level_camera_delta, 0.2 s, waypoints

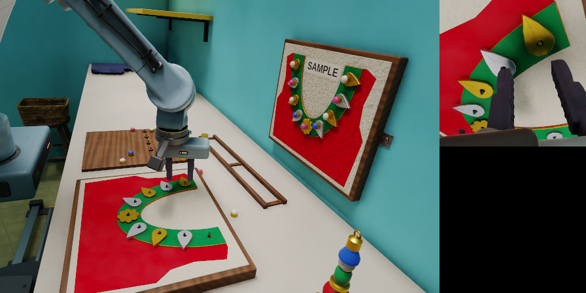R -79 320 544, 0 100 8, 100 -1 6, 33. Base. Camera 385, 3 41 91, 100 -8 0

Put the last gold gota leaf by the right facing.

R509501600469500498500 B500500500
